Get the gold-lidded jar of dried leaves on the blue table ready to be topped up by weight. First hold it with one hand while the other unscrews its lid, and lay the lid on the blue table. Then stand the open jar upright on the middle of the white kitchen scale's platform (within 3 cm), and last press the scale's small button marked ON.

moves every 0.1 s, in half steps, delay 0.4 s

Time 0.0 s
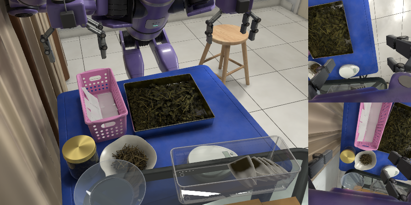C540 R442598424500600500596500528128e389574476 L559608464500600500596500528128e619564521

hold
R499506494500502500500 L498502498500498502500
R498514486500506500500 L495506494501492506500
R497528470500514500500 L491512491504486514500
R493542457500522500500 L486518485504480520500
R491556441500528500500 L484524482505476524500
R490568431500532500500 L482524482505474526500
R489576425498536500500 L482524482505474526500
R489576425498536500500 L482522482503474526500
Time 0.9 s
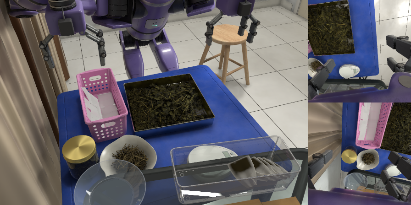C540 R442602419500600500598500521128e389575476 L557610463493600501593506536128e619566521

R490580429498536500500 L480522482503474526500
R491586435498536500500e521520475 L482524484505474526500
R492584451498534500500e516516482 L482524482505474526500
R494576466498530500500 L482522482503476526500
R498560480496522500500 L482522484503476526500
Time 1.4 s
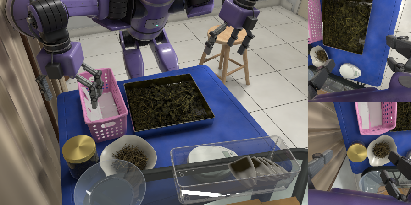C540 R439622400500600501599500488128e394579469 L552617458469595501578525558128e622571522

R499542492496514498500 L484522482505474526500
R500522498498508498500 L482522482505474526500e510516513
R500508500 L482522482505474526500e510512517
L484522482503474526500
L484524482503474526500
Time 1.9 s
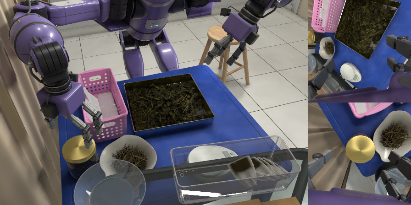C540 R437642389500600500592500462128e398585464 L547623453448585495553538576128e626577525

L482522482505474524500
L484522484505474524500
L486518485504480520500
L491514489502486514500
L493508495501492508500
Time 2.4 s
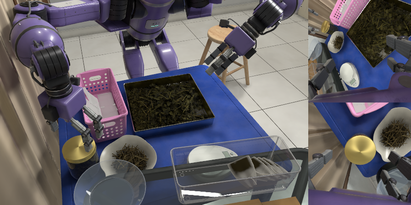C540 R437644389500600500591500460128e398586464 L542630447431571483523543587128e628582529

L498502500500496504500
hold
hold
hold
hold
